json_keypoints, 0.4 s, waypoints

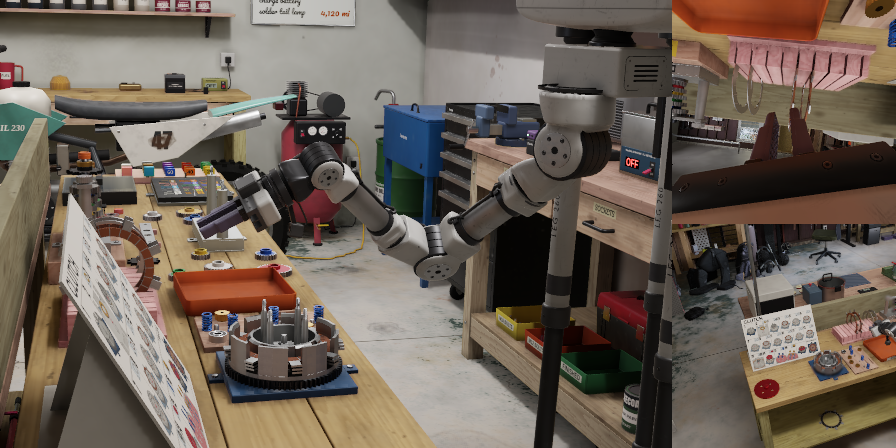R 835 -216 150, 85 -25 -47, 10 94 -31, 16. Base. Camera 1329 1306 511, -43 -88 -22, -90 43 2
{"arm": {"points": [733.0, -186.8, 207.0, 832.8, -233.4, 155.9, 836.4, -199.4, 144.7]}, "base": [0.0, 0.0, 0.000]}

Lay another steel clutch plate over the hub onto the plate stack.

{"arm": {"points": [787.5, -284.5, 210.9, 881.6, -322.2, 144.3, 888.7, -287.0, 144.1]}, "base": [0.1, 0.0, 0.000]}
